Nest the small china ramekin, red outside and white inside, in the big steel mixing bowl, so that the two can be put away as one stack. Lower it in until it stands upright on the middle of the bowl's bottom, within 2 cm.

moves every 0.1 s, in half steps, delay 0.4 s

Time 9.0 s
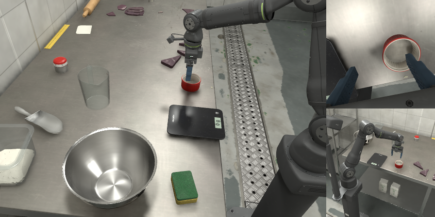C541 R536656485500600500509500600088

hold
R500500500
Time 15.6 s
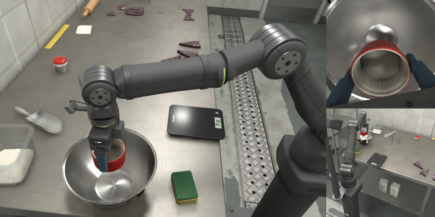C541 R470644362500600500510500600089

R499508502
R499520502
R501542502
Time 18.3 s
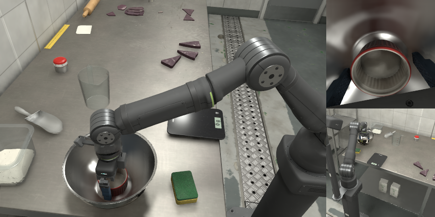C541 R471675363501600500510500600110

R508402502499500502500
R520400503
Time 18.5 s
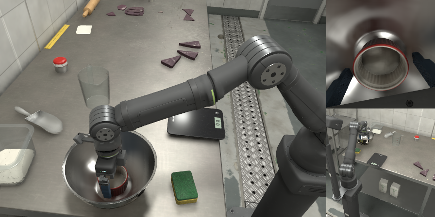C541 R471671363501600500510500600110

R533408507
R549416509
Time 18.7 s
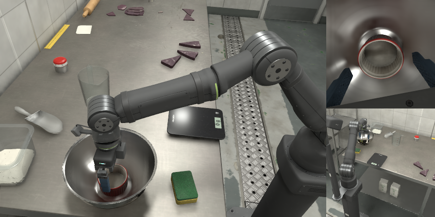C541 R471662363501600500510500600110

R559430512
R557448512
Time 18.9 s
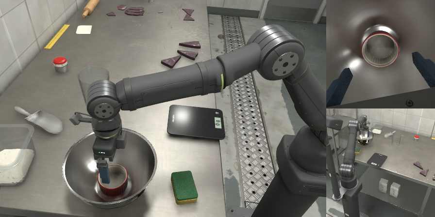C541 R472651363500600499510501600110

R545466508
R529478506
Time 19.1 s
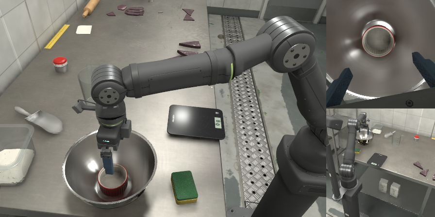C541 R476642364500600499510501600110

R516488502
R506496502
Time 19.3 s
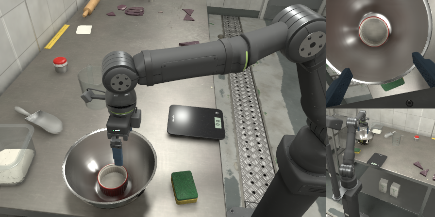C541 R482635365499600499510501600110

hold
hold
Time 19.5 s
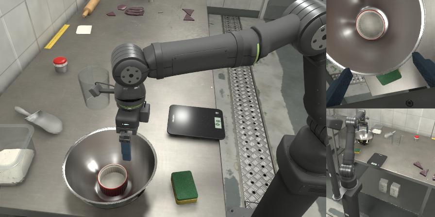C541 R487632366499600499510501600110

hold
hold
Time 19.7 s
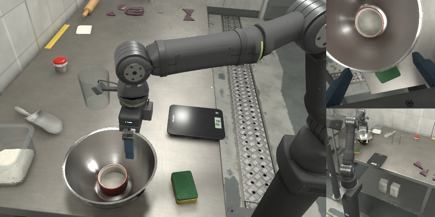C541 R488631366500600499510501600110

hold
hold
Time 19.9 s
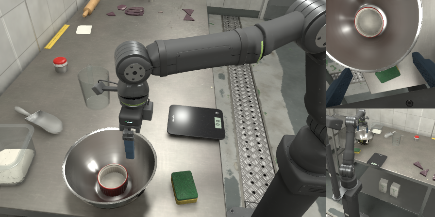C541 R488631366500600499510501600110

hold
hold
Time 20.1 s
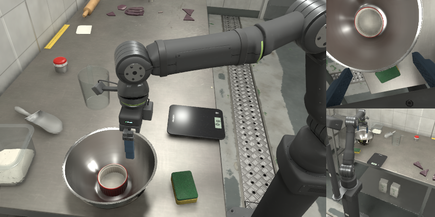C541 R488631366500600499510501600110

hold
hold
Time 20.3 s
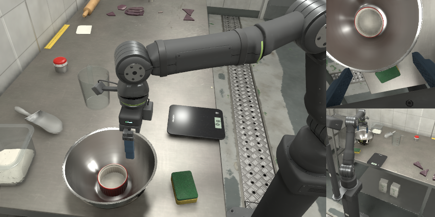C541 R488631366500600499510501600110

hold
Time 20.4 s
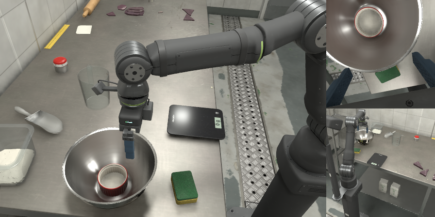C541 R488631366500600499510501600110

hold
hold
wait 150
done
